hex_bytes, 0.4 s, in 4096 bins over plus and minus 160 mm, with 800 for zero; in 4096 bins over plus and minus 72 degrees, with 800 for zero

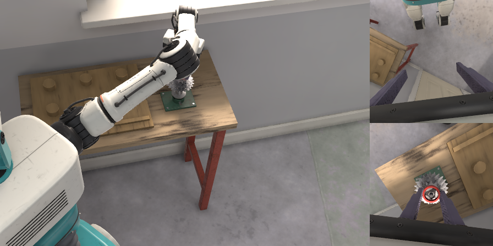R 77 1248 1151, 0 100 0, -94 0 34, 43. L -575 1009 755, 0 100 0, -61 0 -79, 128. Camera 1403, 6 80 60, 100 -7 0

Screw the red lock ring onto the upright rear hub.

7FF8008418007FF839C2F800800800800800800000
